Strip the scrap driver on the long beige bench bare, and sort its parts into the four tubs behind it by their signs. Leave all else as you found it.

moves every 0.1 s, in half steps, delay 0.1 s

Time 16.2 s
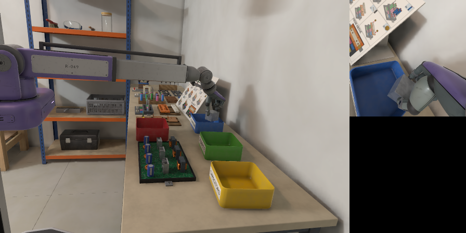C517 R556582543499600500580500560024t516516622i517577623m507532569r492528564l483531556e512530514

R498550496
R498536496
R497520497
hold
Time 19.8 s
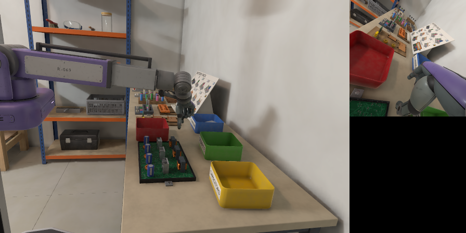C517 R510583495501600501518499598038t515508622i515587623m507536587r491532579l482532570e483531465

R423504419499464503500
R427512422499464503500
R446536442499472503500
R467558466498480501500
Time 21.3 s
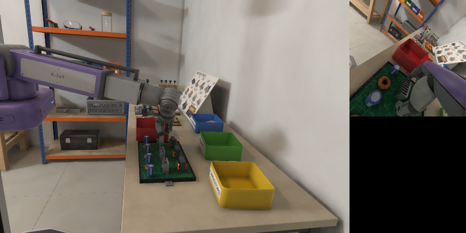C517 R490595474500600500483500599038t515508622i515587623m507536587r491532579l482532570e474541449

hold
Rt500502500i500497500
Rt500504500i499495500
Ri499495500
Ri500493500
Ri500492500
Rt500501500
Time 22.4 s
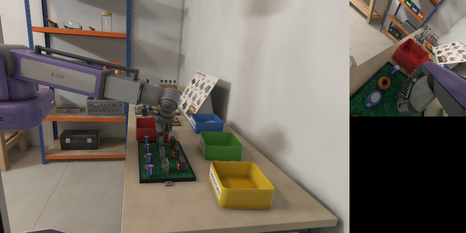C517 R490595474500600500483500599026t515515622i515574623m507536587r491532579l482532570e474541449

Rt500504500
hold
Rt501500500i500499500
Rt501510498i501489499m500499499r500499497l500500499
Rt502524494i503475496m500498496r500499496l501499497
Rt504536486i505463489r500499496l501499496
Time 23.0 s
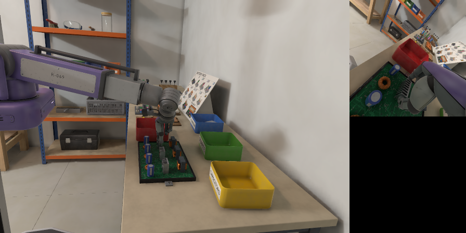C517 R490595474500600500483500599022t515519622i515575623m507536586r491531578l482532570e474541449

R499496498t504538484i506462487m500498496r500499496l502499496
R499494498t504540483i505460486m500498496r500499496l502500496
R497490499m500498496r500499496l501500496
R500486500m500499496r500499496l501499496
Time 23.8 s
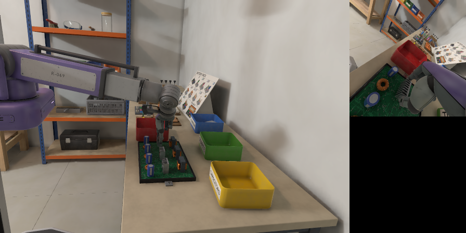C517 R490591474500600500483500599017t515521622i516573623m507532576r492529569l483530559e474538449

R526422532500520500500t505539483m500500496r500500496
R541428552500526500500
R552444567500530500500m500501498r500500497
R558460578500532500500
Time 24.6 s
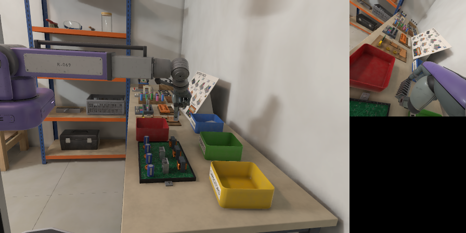C517 R511570500499600500524500597017t515521622i516573623m507533571r492529565l483531557e484520472

R565500586501534497500
R565498584501534497500
R565500586501534497500
R565500586501534497500
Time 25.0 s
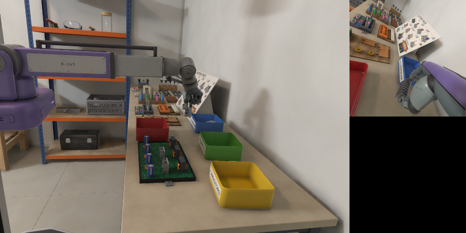C517 R523570516499600500545500590017t515521622i516573623m507533571r492529565l483531557e490520485

R565500586501534497500
R565498586499534498500
R565502584499532498500
R565508584501532497500t506539483m500500499r500500498
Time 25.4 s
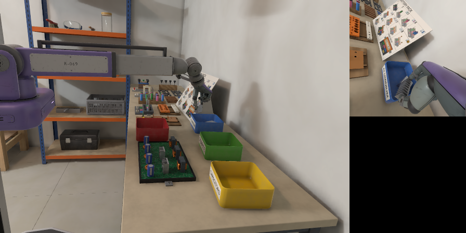C517 R537570535499600500565501576017t515521622i516573623m507533571r492529565l483531557e498520504

R554530569501530497500
R533566543501522497500
R514592518500512500500
R504598505500506500500
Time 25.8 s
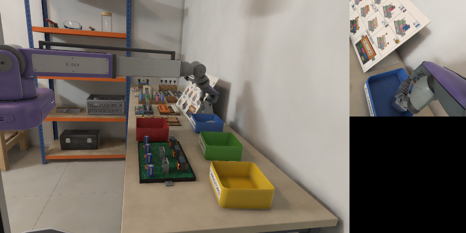C517 R548577550500600500579500561017t516521622i516573623m507533570r492528565l483531557e505526520

R500580500
R498558496
R498532496
hold
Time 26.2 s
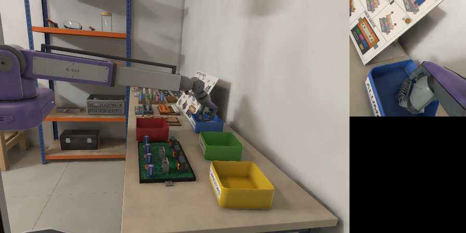C517 R549595551499600500581500559017t516521622i516573623m507533570r492529564l483531557e506541521

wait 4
R498496496
hold
hold
hold
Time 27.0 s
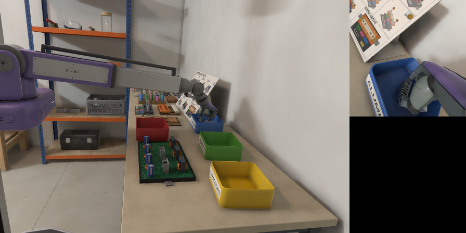C517 R549596550500600500581500559017t516521622i516573623m507533570r492529564l483531557e506543521

R499498498t502521494i502479496r500500499
R499500498t500501500i500501500r500500501
Rt500499500r499500500
Rr500500499
Rt500499500i500499500r500500499
R499488498i500501500
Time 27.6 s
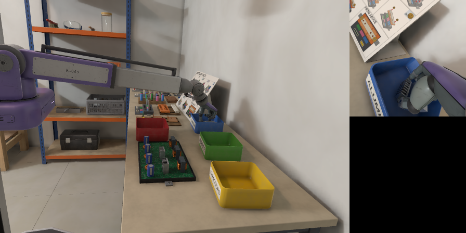C517 R549597550500600500581500559020t516519622i516576623m507533570r492528565l483531557e506543521

R499470498t500496499i500504500m500500501r500500501
R495450493499498498500t500492499i500509500m500501508r500500504l499501504
R485434474500490500500m500501511r499502509l500500506
R473426450500480500500t499496500i499504500m500502511l500500510
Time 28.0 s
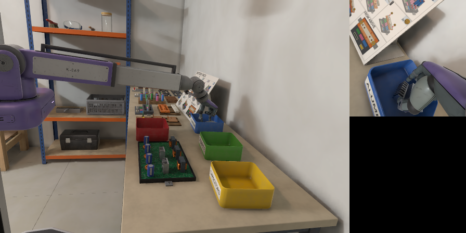C517 R549592550500600500580500559026t516515622i516580623m507533572r492528567l483532558e506539521

R461442425500474500500t499500501i499500500m499503508r500502507l500501507
R450462410500472500500m499503506r500501503
R446478401501470502500t500501500i500499500m500501503r500501503l500501502
R446486401501470502500m500501502l500500504
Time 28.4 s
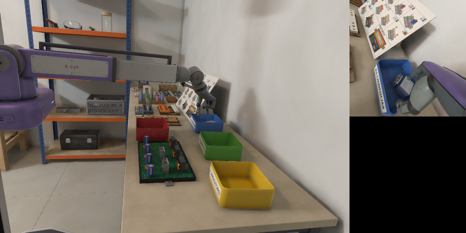C517 R540579534501600500567500574033t515511622i515584623m506536585r491531576l482532567e499528500

R446494399500470500500
R446498399500470500500l500500502
R443500398501470502500m500500501l500500501
R446500399499470503500
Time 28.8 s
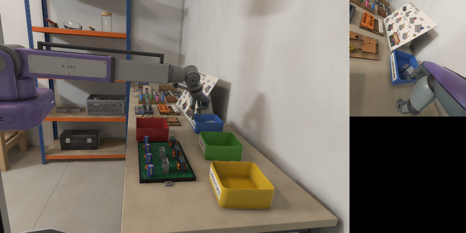C517 R530578515501600500552499586032t515512622i515583623m506536586r491531578l482532570e494527485

R446500399499470503500
R445500397498468501500
R444500400498468501500
R446500401499470503500
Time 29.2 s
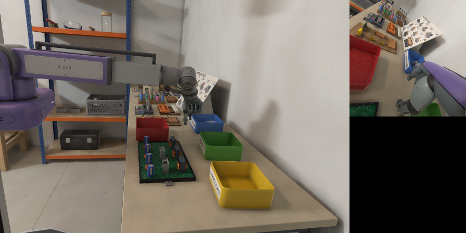C517 R519578494501600500531499595032t515512622i515583623m506536587r491531578l482532570e488527465

R446502399499470503500
R446502399499470503500
R446502399499470503500
R446504399499470503500
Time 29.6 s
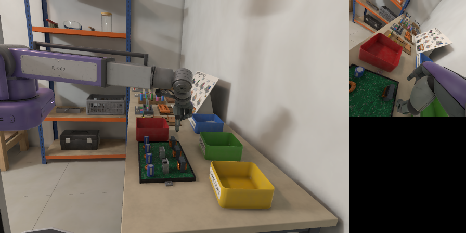C517 R507578474501600501510499600033t515512622i515583623m506536587r491531578l482532570e483527447

R447516403498470501500
R450532410498472501500
R467556440499480503500
R484574472499488503500
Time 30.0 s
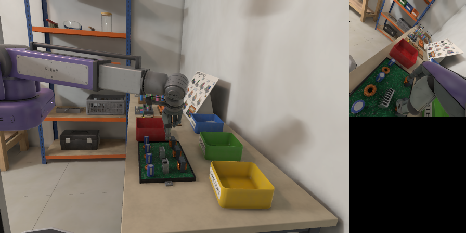C517 R497582454501600501489499599033t515512622i515583623m506536587r491531578l482532570e478530431

R496566491
R498544496
R499520498
hold
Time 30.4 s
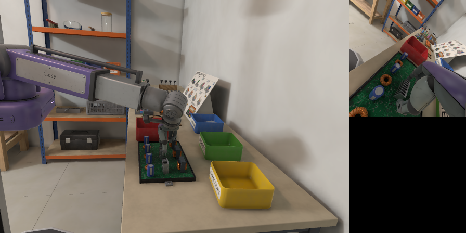C517 R495595450500600501483499599033t515512622i515583623m506536587r491531578l482532570e479541429

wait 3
R498500501
R499500503
hold
hold
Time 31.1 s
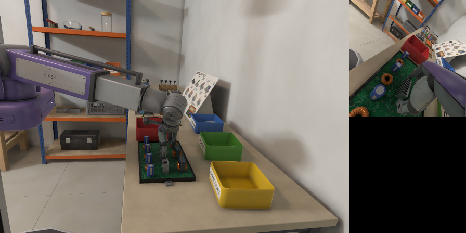C517 R495596450500600500483500599033t515512622i515583623m506536587r491531578l482532570e479542429

hold
Rt500503500i500496500
Rt500504500i500494500
hold
Rt500503500i500495500
Ri500495500
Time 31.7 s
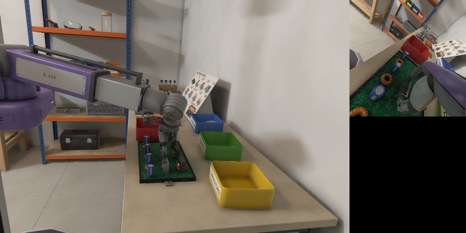C517 R495596450500600500483500599026t515515622i515578623m506536587r491531578l482532570e479542429

Ri500495500
Rt500502500i500501500
Rt500503500i500501500
hold
Rt499500500
Rt501514497i501485498m500499498r500499498l501500499
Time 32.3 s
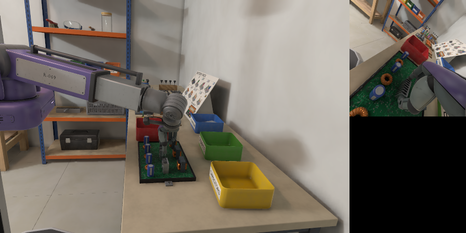C517 R495596450500600500483500599021t515519622i515575623m506536587r491531578l482532570e479542429

Rt503528491i504469493m500498496r500499496l501499497
Rt504539484i506459486m500498496l501499496
Rm500498496r500499496l502499496
R497496499t504539484i505459486m500498496r500499496l502500496
R497492499m500498496r500499496l501500496
R498490501i506459485m500499496r500499496l501499496
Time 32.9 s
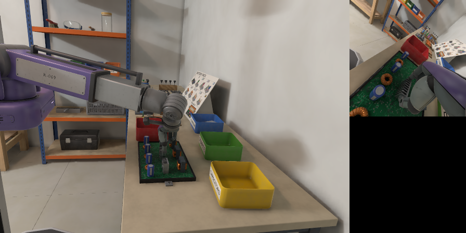C517 R495595450500600500483500599017t515521622i515573623m506534581r492530574l484531564e479542429

R498486501m500499496r500499496l500499496
R498474501m500499496r500499496
R498456501500502500500m500499496r500499496l500500498
R505442511500508500500t505539483m500499496r500499496l500501498
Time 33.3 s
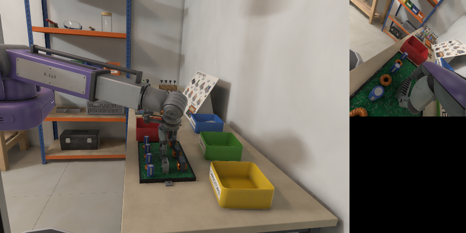C517 R495593450500600500484500599017t515520622i516573623m507532577r492529569l483530559e479539429

R513422527500514500500
R522418549500520500500m500500497r500500497
R534430572500524500500
R544450590500526500500
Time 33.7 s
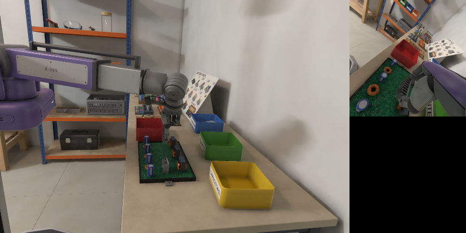C517 R498577458500600500495500600016t515521622i516573623m507531572r492528566l483531557e479524437

R548470597500528500500m500501498r500501497
R550484601502530499500
R549492603501530497500
R549498603501528497500
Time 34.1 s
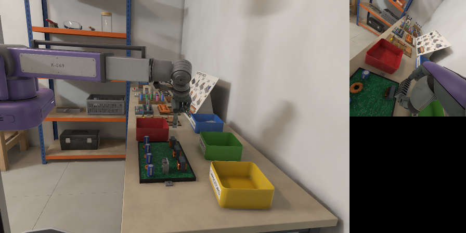C517 R507571476499600500513500599017t515521622i516573623m507532570r492529565l483531557e483521450

R549500603501528497500
R551500602502530499500
R551498602502530499500
R551498602501530497500
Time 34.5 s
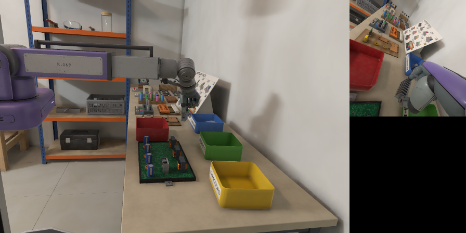C517 R518571498499600500533501594017t515521622i516573623m507532570r492529564l483531557e487520469

R551500602501530497500
R549500603501530497500
R552500604501530497500
R551500602501530497500
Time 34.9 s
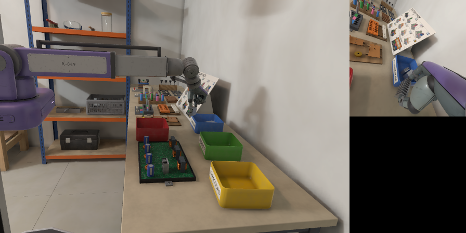C517 R529571520499600500553501585017t515521622i516573623m507532570r492529564l483531557e493520489

R550500601501528497500
R548502601499528498500
R551506602499530498500
R545528589501528497500
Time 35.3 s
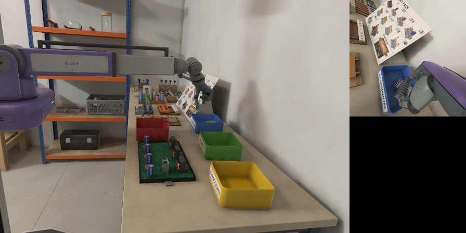C517 R539571543499600500570501572017t515521622i516573623m507532570r492529564l483531557e499520511

R534560568501522497500
R519586542502514499500
R508596514
R500588500
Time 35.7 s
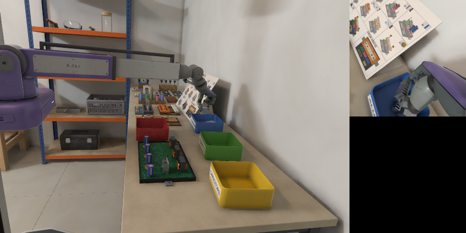C517 R547582558500600500580500560017t515521622i516573623m507532570r492529564l483531557e504530527

R498562496
R497536497
hold
hold
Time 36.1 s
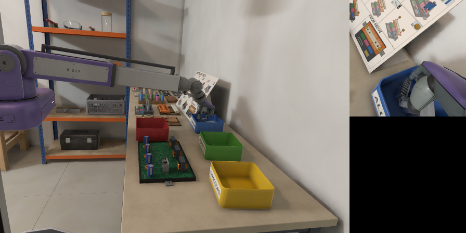C517 R547596558500600501581500559017t515521622i516573623m507532570r492529564l483531557e504543528

hold
hold
hold
R500496496
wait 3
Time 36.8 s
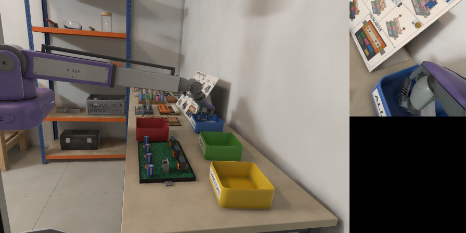C517 R547596558500600501580500559017t515521622i516573623m507532570r492529564l483531557e504543527

R499498498t503521494i502479496r500500499
R499500498t499500500i499500500r499500500l499500500
Rt500499500i500501500r499500500l499500500
R498500496r500500499l501500500
R498496496t500500499i501500500r501500500l501500500
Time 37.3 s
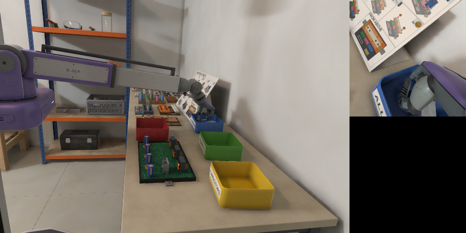C517 R547597558500600500580500559020t515518622i515575623m507532570r492529564l482531556e505543527

R499488498
R497468499t500496500i500504500m500500501r500500501l500500501
R495450493t500492500i499509500m500501508r499501506l500500506
R488432470499492498500i499510499m500501511l500499507
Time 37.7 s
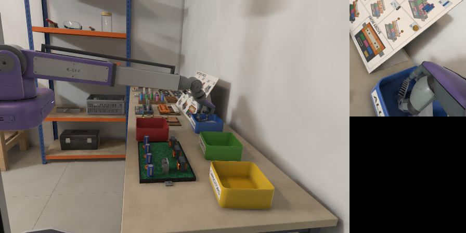C517 R547593558500600500580500559024t515516622i516577623m507532570r492529565l483531557e504541527

R479426444500484500500t500496500i499505500m500503512l500500506
R469442420500478500500t500500501i499500500m500503509r500501503l500500506
R464462402500476500500t500501500i500498500m500503506r500501503
R461478395500476500500r500501503l500502507
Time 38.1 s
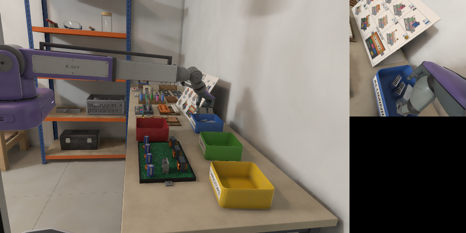C517 R541580542501600500571499570033t515511622i515584623m507536585r492530573l482530565e500528511

R460488393501476502500r500501503l500502504
R460494391499474503500m500500501r500501503l500502504
R460498391498474501500
R458498392500474500500r499500502
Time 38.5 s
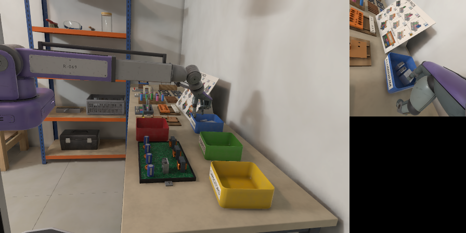C517 R534578523501600500559500581033t515512622i515583623m507536586r492532577l482532570e497527495

R458500392501476502500
R459500389499476503500
R460500391499476503500
R460500393498474501500
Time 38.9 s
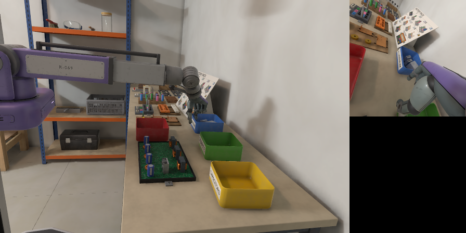C517 R526578500501600500543499590033t515512622i515583623m507536587r491532578l481532571e492527473

R460500391498474501500
R460500391499474503500
R460500393501476502500
R460500391499476503500
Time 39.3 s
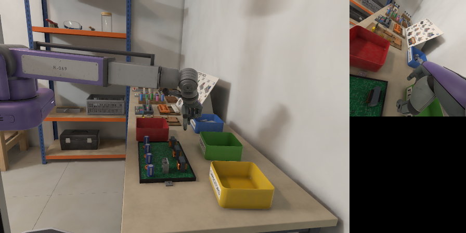C517 R517578478501600501526499597033t515512622i515583623m507536587r491532579l481532571e489527453

R460500391498474501500
R460498391498474501500
R460500393499476503500
R460500393499476503500
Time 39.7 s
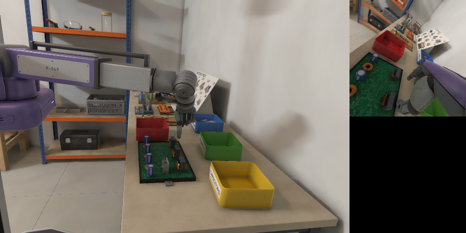C517 R509578455501600501508499600033t515512622i515583623m507536587r491532579l481532571e486527434

R460504391498474501500
R461514395498474501500
R464530402499476503500
R475556434497484503500
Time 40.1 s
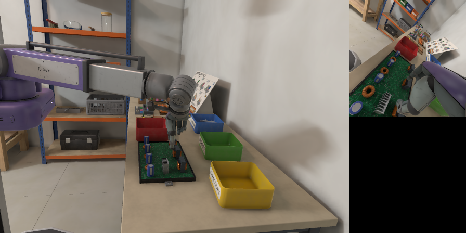C517 R501580433501600501490499599033t515512622i515583623m507536587r491532579l481532571e483528416

R488576466496490502500
R495568489
R498544496
R499520498500500500500
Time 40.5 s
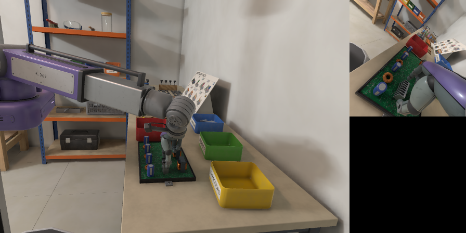C517 R498594426500600500483500599033t515512622i515583623m507536587r491532579l481532571e483541409

hold
hold
R498498501
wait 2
R499500503
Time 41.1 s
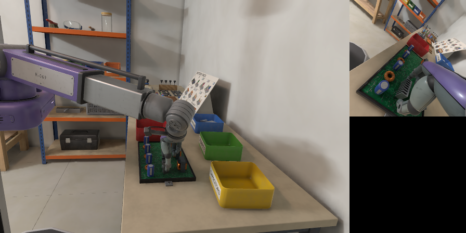C517 R498595426500600500483500599033t515512622i515583623m507536587r491532579l481532571e483542408

hold
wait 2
Rt500502500i500495500
Rt500504500i500493500
hold
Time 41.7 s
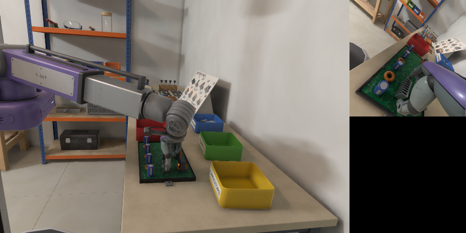C517 R498595427500600500483500599032t515512622i515582623m507536587r491532579l481532571e483542409

Rt500503500i500494500
Rt500502500i500495500
Rt500502500i500501500
Rt500502500
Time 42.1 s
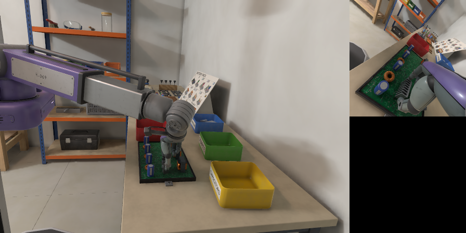C517 R498595427500600500483500599024t515516622i515575623m507536587r491532579l481532571e483542409

Rt500503500
Rt500503500
Rt500504500
Rt500499500
Rt501514497i501484498m500499498r500499497l501500499
Rt503529491i504469494m500498496r501499496l502499496
Rt504539484i505459487m500498496
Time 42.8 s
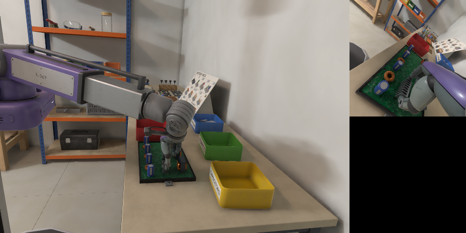C517 R498595427500600500483500599021t515520622i515575623m507536586r491531578l482532570e483542409

R498496501i505461487m500498496r500499496l502499496
R498492501t504539483i504459485m500498496r500499496l502499496
R498490501m500499496r500499496l501499496
R498486501t504539483m500499496r500499496l501499496
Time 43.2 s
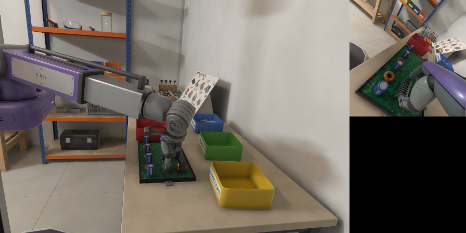C517 R499595427500600500483500599017t516521622i516573623m507533581r492530574l483531565e483541409

R498476501m500499496r500499496l501500496
R496462502m500499496r500499496
R500448511m500499496r500499496l500500498
R507426523m500499496r500499496l500500498
